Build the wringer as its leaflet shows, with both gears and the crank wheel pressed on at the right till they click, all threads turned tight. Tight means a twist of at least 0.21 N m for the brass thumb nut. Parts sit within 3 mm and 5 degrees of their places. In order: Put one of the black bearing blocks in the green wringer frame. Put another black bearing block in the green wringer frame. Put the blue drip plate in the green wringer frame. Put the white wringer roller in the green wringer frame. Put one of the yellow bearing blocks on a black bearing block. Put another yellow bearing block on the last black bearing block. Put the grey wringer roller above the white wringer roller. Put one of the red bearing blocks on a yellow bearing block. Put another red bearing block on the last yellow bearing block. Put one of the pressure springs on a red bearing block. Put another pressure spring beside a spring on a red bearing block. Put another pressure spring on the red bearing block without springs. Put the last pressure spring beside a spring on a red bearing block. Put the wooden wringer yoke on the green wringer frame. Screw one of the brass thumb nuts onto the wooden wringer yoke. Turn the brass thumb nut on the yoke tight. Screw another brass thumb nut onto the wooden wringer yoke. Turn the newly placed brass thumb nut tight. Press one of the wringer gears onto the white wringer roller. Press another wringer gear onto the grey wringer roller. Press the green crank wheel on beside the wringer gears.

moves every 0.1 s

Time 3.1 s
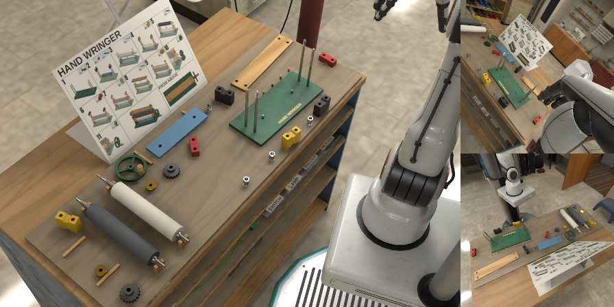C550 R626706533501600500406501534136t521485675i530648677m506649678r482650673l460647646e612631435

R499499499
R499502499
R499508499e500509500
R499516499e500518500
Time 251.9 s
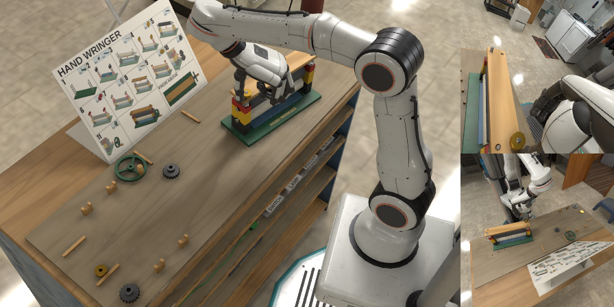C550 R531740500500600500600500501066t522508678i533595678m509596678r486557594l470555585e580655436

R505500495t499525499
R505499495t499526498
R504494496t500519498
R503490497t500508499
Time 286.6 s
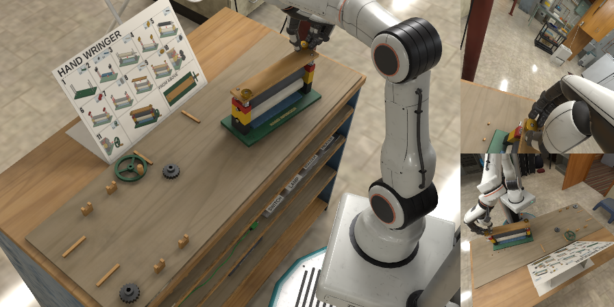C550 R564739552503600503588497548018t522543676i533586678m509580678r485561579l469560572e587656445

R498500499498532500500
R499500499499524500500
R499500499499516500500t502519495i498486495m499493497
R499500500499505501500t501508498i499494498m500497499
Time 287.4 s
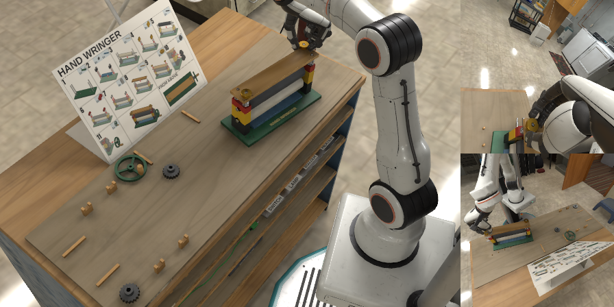C550 R563739552501600499597499525023t522542676i534589679m509582678r485561579l469560572e584659451

R500496500501461501500t501495500i500504500m500504500r500500501l500500501
R500496500501458501500t500496500i500505499m500512499r500500504l500500504
R500497500501457501500t500499500m501512498r500497508l501497507
R500498499501458501500t499502500i500501500r501495507l502496508
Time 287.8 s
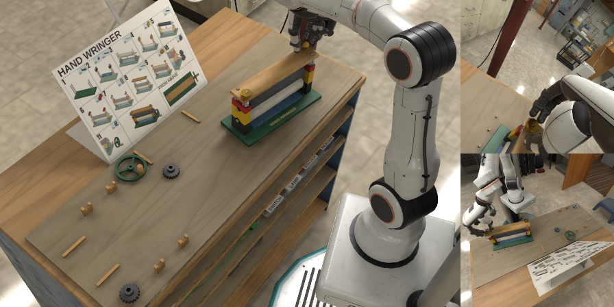C550 R563739552501600499571500571033t522538676i534593678m509590678r486561582l468560575e594653436

R500498499501459501500m500501500r500497507l501497506
R500497499502463501500r500499506l500500502
R501497499502469502500m500498501l500500503
R501498499501471502500r500500503
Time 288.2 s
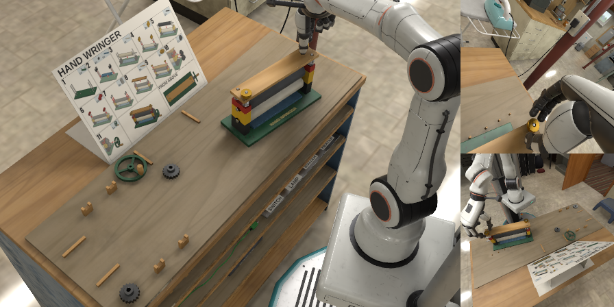C550 R563739552502600499514501599033t521540676i534593678m509594678r486557592l469556582e601651426

R501499500501474501500r500500502
R501498500501477501500m500499500l501499501
R500498500501478501500
R501499500501477501500l501500501
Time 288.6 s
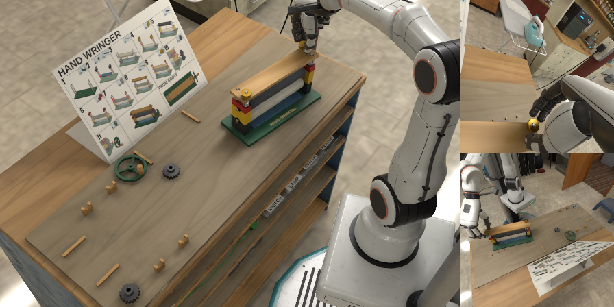C550 R563739552502600500476501597032t521540676i534593678m509593678r486557594l470555584e602651424

R501499500500477501500
R500498500500478502500
R500499500500478502500
R500499500500477501500
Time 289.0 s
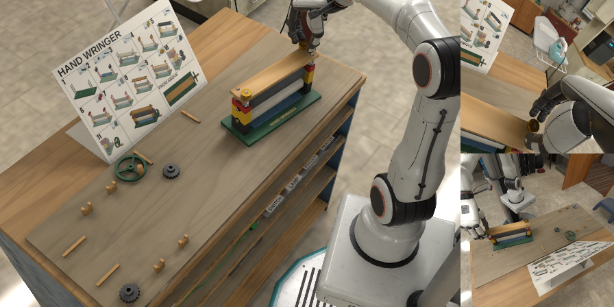C550 R563739552502600500444501583032t521540676i534593678m509593678r486557594l470556585e602651428

R500499500500474501500
R500499500500472501500
R500499500499469501500
R500499500499465501500
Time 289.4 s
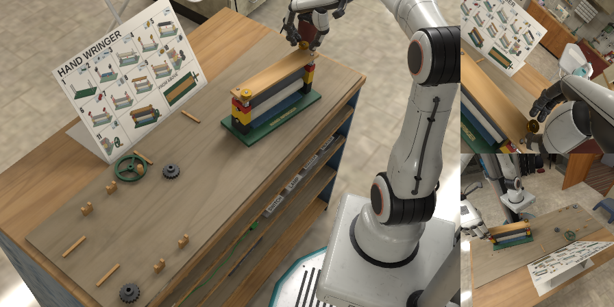C550 R563738552501600501415501552032t521540676i534593678m509593678r486557594l470556585e602653438

R500501500499462501500
R500502500498460500500
R500503500498461500500t500504500i500494500m500495500
R499503500498466500500
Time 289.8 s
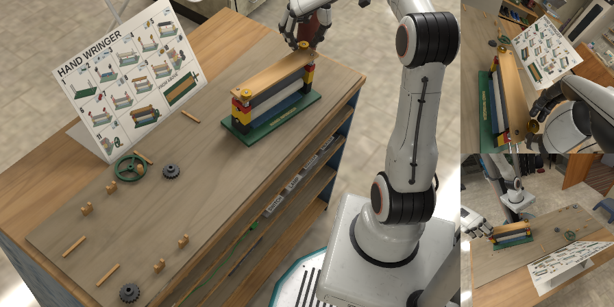C550 R563739552501600502400501503032t521540676i534593678m509593678r486557594l470556585e602659456

R499502499498473500500t500504500i500494500m500495500
R500500499498482500500t500501500i500499500m499500500
R500499499498489500500t500508498i499497499m499498499r500500497l500500498
Rt501517495i499492497m499494497r500500496l500500496
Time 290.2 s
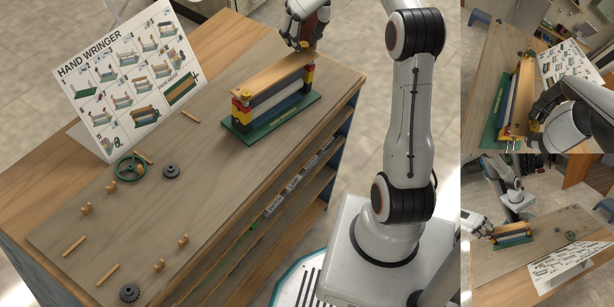C550 R563740552500600501405501467024t522542677i534587678m509588678r486557594l470556585e600664466

Rt502524493i498489496m500490496r500500496l501500496
R499499499500500500500r500500496l501501496
Rt501523493i498488497m500491497r500500496l501501496
Rr500500496
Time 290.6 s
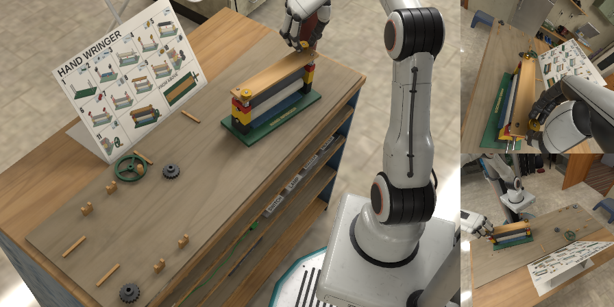C550 R563740552501600500406501465020t522545676i533586678m509586677r486557589l470556580e600664466

R499499499500502500500t501523492i498488496m500491496r500501496l500501497
R499499499500507500500t501522493i498489496r500501496l500501497
R499499499500514500500t501521494i498490496m500492497r500501496l500501497
R499499499500522500500t501518495i499492497m499494498r500501496l500501497
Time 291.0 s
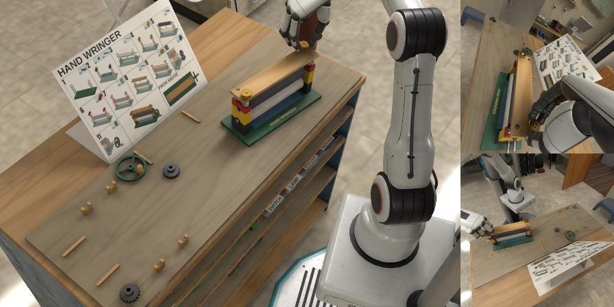C550 R563740552501600499403501476020t521544676i533585678m509586677r486558583l470558575e601662463

R499499499501530500500t502519494
R500499499502536500500t502520494i499491497m499493497r499502498l500501498
R500499498502540501500m500493497l500501499
R500499499502539501500t502520494i498491497r499502499
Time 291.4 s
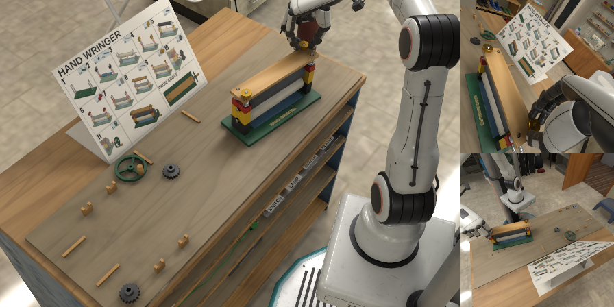C550 R563740552501600499404501528020t521545676i534585677m508586677r486559580l469559573e602655448

R500499499502537500500
R500499499502533499500
R500499499502529499500
R500499499502527500500
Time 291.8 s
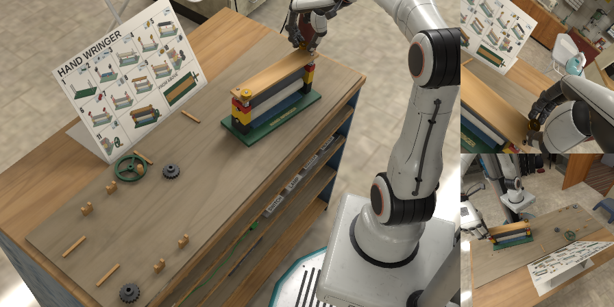C550 R563740552500600499431501572020t521545676i534585678m509586677r486560580l469560572e602652433

R500499498501525499500t504520494m500492497r500501499
R500499498501523499500
R500499499501522499500
R500499498501522499500
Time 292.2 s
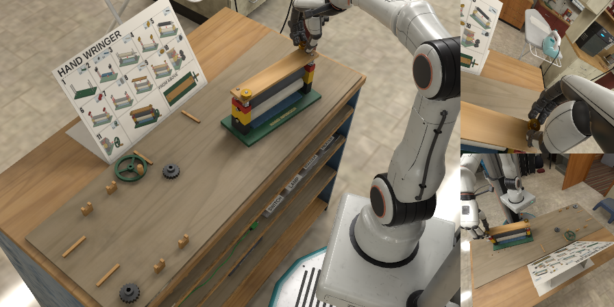C550 R563740552500600499461501592020t521545676i534586678m509587677r486561579l469560572e602651426

R500499498501521499500
R500499499501521499500
R500499499500522499500
R500499499500524499500
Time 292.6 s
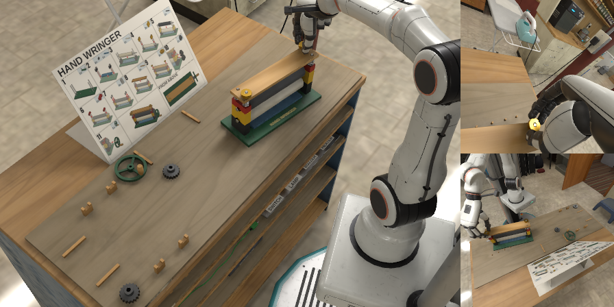C550 R563740552499600500494500600020t521546676i534586678m509587677r486561579l469560572e602651424

R500500499500525498500
R500499499500527498500
R500499499500532499500
R500499499499538499500
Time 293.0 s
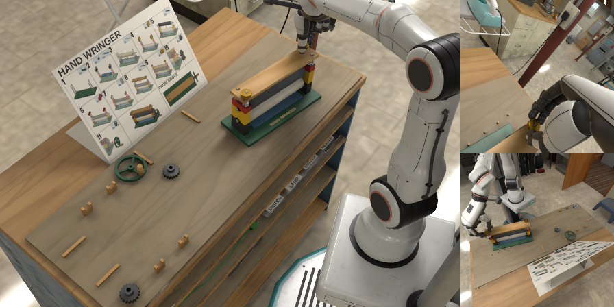C550 R563740552499600501537500593020t522546676i534586678m509587677r486561579l469560572e599651428

R500499499499540499500
R500499499499541498500
R501499499499542498500
R501499499499541499500
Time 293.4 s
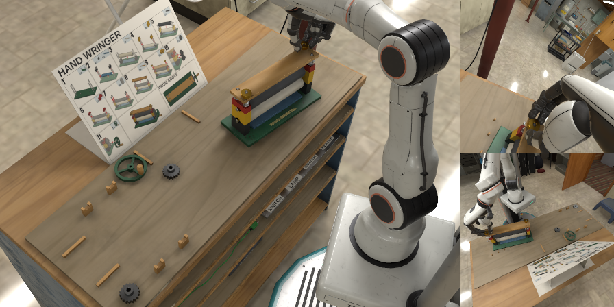C550 R563740552500600501584499554020t523545676i534586678m509587677r486561579l469560572e590655442

R501499498498537499500
R500499498498532499500
R500499498499524500500
R501499498499516500500t501516495i498491497m499493497
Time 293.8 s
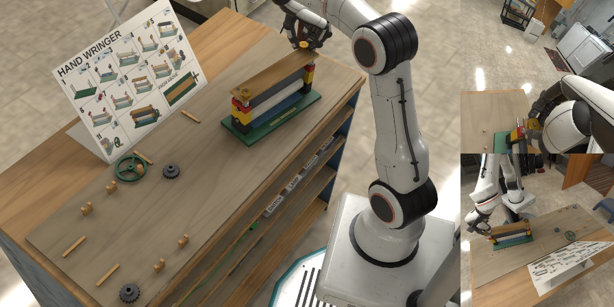C550 R563740552500600501600499508020t523546676i534587678m509586677r486561579l469560572e582661455

R501499498499505500500t501506498i499496499m500497499
R501499498499494500500t500499500i500501500m500501500
R501498498499483500500
R501497498500474500500t499499500i500502500m500502500
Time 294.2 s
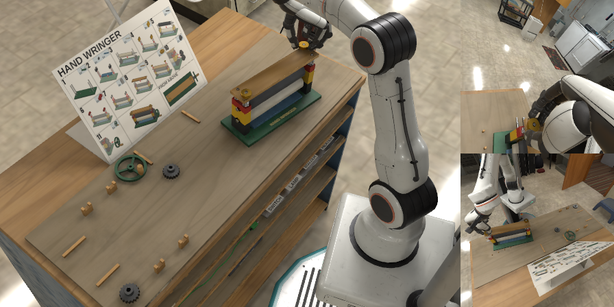C550 R563740552501600500599499514023t524543676i535588678m509587677r486561579l469560572e582661454

R501496498500466500500t499498500i500502500m500503500
R501495498500461500500t499497500i500503500m500504500
R501496499501458501500
R500498499501458501500t499499500i500503500m500502500r500499502l500499502
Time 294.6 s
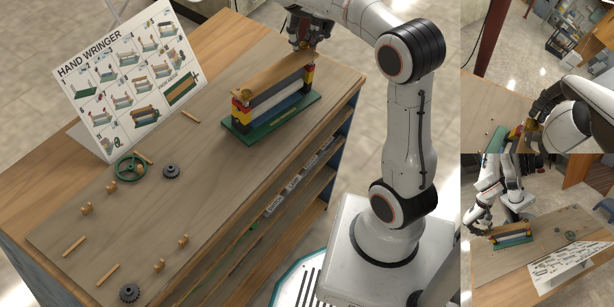C550 R563739552501600499576500564029t523540676i535591678m509591677r486561579l469560572e592654440

R500498499501458501500m500502500r500495505l500500505
R500498499502458501500t499500500i499501500r500497509l501498505
R501498499502462501500r500499505l501497508
R501498498502468501500r500500503
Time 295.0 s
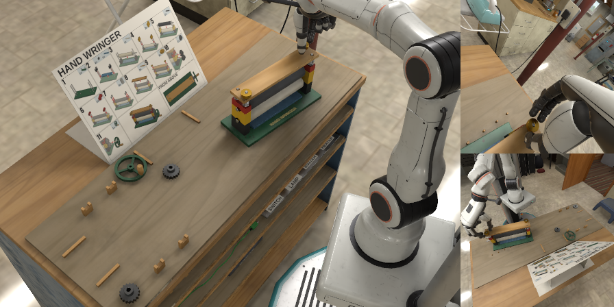C550 R563739552502600499531501595031t522540676i534593678m509593677r486557586l469558577e600651428

R500499499501472502500m500500501r500500503l500500504
R500499500501474502500l501500503
R501498500501476501500t499500500r500500503
R501498500501478501500r500500503
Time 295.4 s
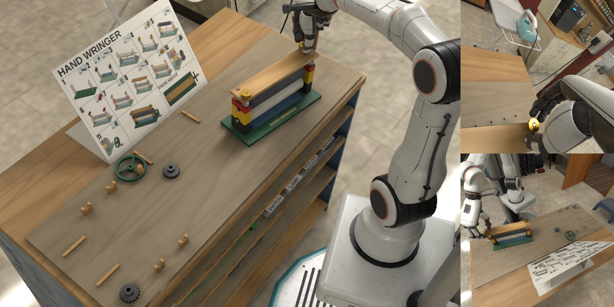C550 R563739552502600499490501599032t522540676i534593678m509593678r486557590l469556583e602651424

R501499500501478501500r500500503l501499501
R501499500501477501500r500500503
R500499500501477501500
R500499500501478501500
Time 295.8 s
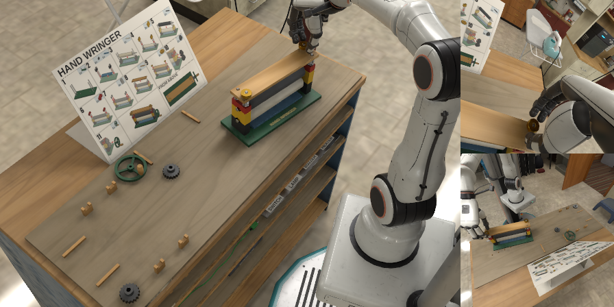C550 R563739552502600500456501590032t521540676i534593678m509593678r486557593l470555585e602651427

R500500500500477501500
R500499501500474501500
R501499501500471501500
R501500500500469501500
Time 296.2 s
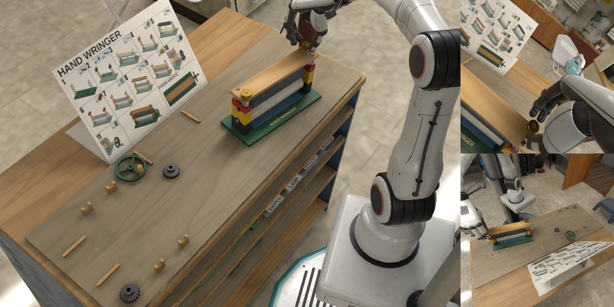C550 R563739552502600501422501563032t521540676i534593678m509593678r486557594l470555585e602652435

R500500500499465501500
R500501500499462501500
R500502500499460500500
R501503500499461500500t500504500i500495500m500495500
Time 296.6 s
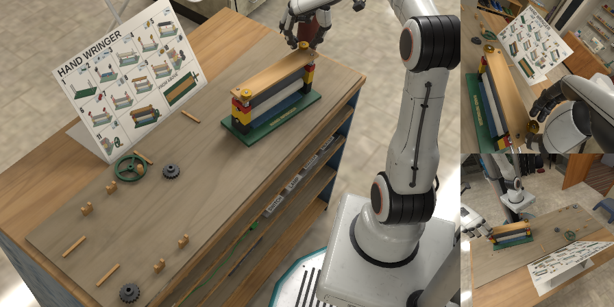C550 R563739552501600501401501511032t521540676i534593678m509593678r486557594l470555585e602656451

R500503500499465500500m500494500
R500503500498472500500i500494500m500494500
R499502500498482500500i500499499m500499499
R499501500499489500500t501513496i499495498m500495497r500501497l500501498
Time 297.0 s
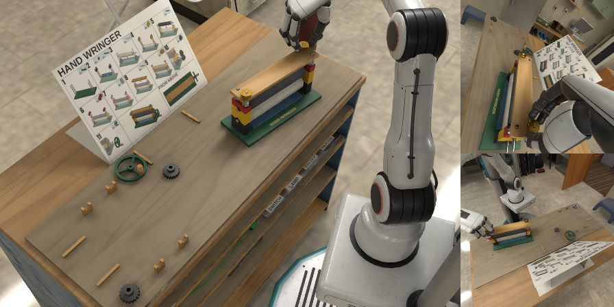C550 R563740552500600501405500470024t522542677i534587678m509587678r486557594l470555585e600663464

Rt502526492i498490496m499490495r500500496l501500496
Rt502533488i498486495m499487494r500500496l501500496
Rt502533488i498485495m499487494r500500496l501501496
Rt502533488i498485495m500486494r500500496l501501496
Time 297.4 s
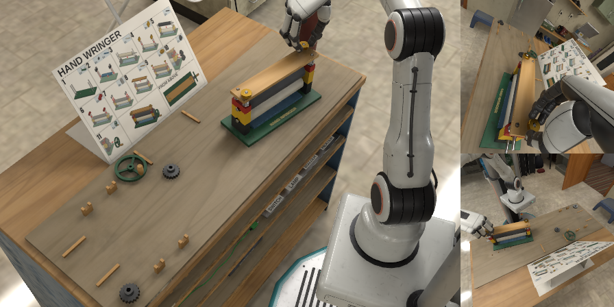C550 R563740553500600500406500466020t522545676i534586677m508586677r486557589l470556580e600664466

R499499498500501500500r500500496
R499499498500506500500t502531489m500487495r500501496l500501497
R499500498500513500500t502530489i497488496m499488495r499501496l500501497
R499500498500522500500t502528490m499489495r499501496l500501497
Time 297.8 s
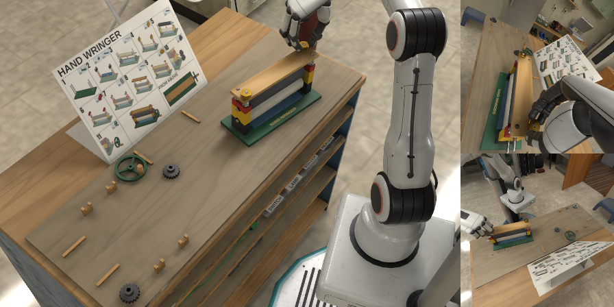C550 R563740552501600500403501475020t521544676i534585677m509586677r486558584l470557576e601663464

R499500499501529500500t503527491i498490497m499490496r499501497l500501497
R499499499502536500500t503526492r500501497
R499499499502539500500t503525492r500502498l500501498
R499500499502539500500
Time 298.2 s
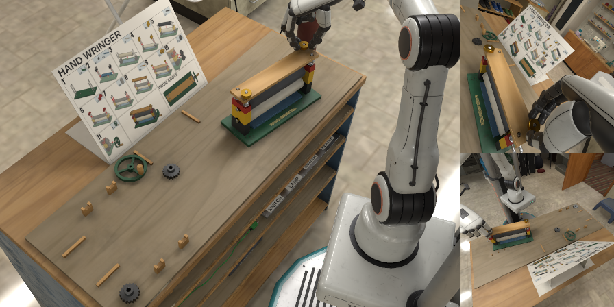C550 R563740552501600499404501526020t521544676i534585677m508586677r486559580l469559573e602656448

R500500499502538500500t503524493i498491497m500491497r499502499l500501499
R500499499502534500500t503523493r499502499
R500500499502530500500
R500500499502528499500t503522493m500491496
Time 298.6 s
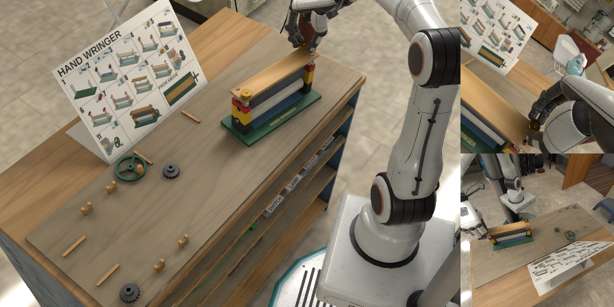C550 R563740552500600498430501571020t521545676i534585677m508586677r485561579l469560572e602652434

R500500499502526499500t503521493i498491497
R500500499502523499500m500492497
R500500499501522499500
R500500499501521499500t503523493i498490497m500490496
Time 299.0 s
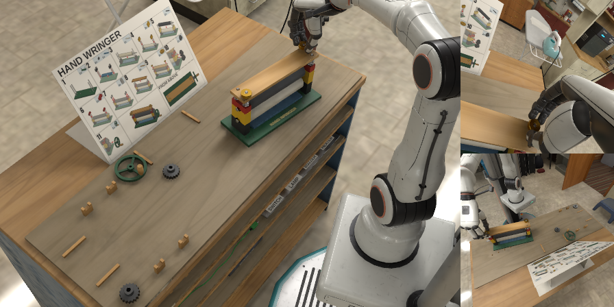C550 R563740552500600499461500592020t521545676i534586677m508587677r485561579l469560572e602651426

R500500499501521499500i498489497
R500500499501522498500
R500500499500522498500
R500500499500523499500t503522493
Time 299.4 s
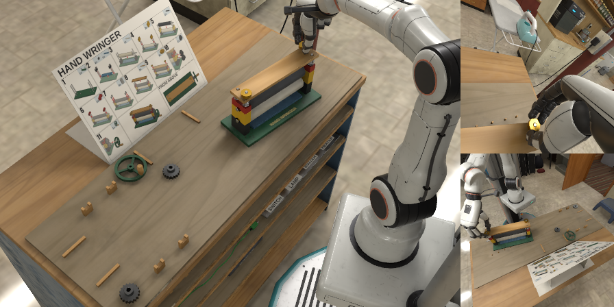C550 R563740552500600500493500600020t521545676i534586678m509587677r485561579l469560572e602651424

R500500499500525499500
R500500499500527499500t503520493i497490496m500491496
R500500499500531499500
R500500498499536499500t503520494m500491497
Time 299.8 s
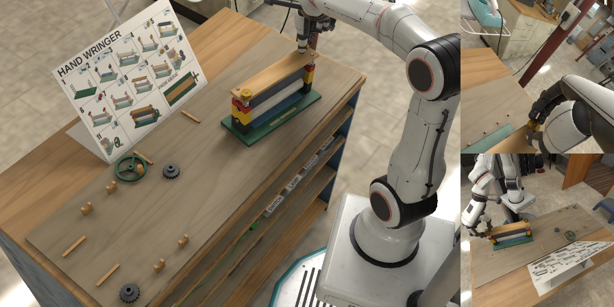C550 R563740552499600501529500596020t521545676i534587678m509587677r485561579l469560572e600651428

R500500499499540499500t503522493i498488496m499490496
R500500499499541499500t503525491i498485495m499488495
R500500499498541499500
R500500499498540499500m500489496
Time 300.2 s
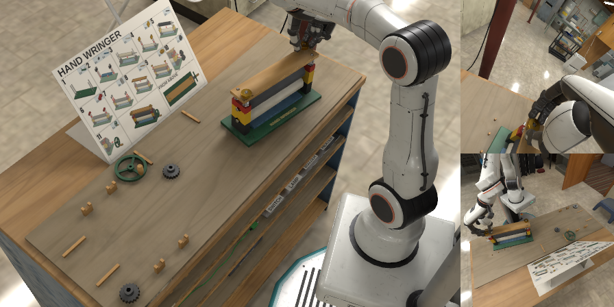C550 R563740552500600501584500555020t523545676i534587677m508586677r485561579l469560572e590655442

R501500499498537499500t501525492
R501500498498532499500m500490496
R501500498498524500500
R501500498499516500500t501522493i497488496m500491497
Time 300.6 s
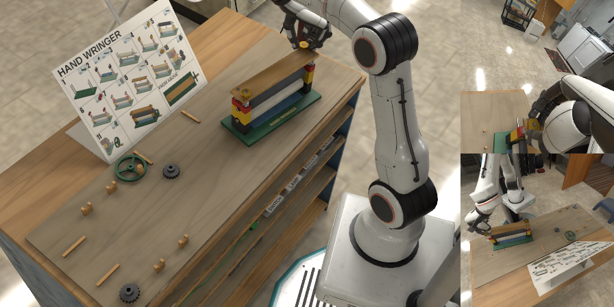C550 R563740552501600501599499512020t523545676i534586677m509586677r485561579l469560572e582661455

R501500498499506500500t500510497i499495498m500496498
R501500498499496500500t501500500i500501500m499500500
R501499498499484501500t500499500i500501500m500501500
R501498498499475501500t500499500i500502500m500502500
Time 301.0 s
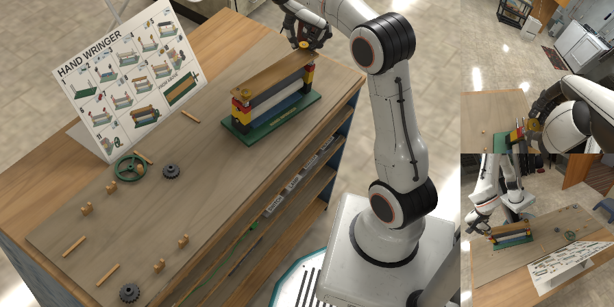C550 R563740552501600500599499513023t524543676i534588677m508587677r485561579l469560572e582661455

R501497498500467500500t499498500i500502500m500503500
R500496499500461500500t499498500i500503500m500503500
R500496498500458501500t500498500
R501497498501457501500t500499500m500503500r500499502l500499502
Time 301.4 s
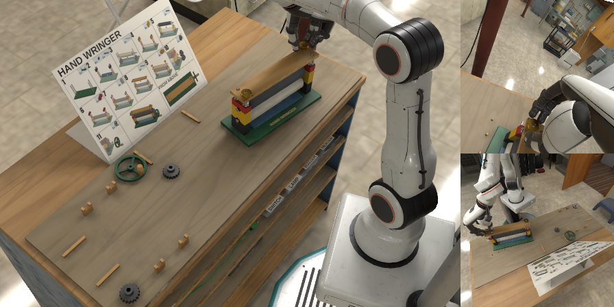C550 R563739552501600499583500556028t523541676i534590677m509590677r485561579l469560572e591654441

R501498498501457501500t499499500i500501500r500498506l501498505
R500498499501457501500i499501500r501498505l501496506
R500498499502462502500r501498509l500499505
R500498499502467502500i500501500r500500506l500500505
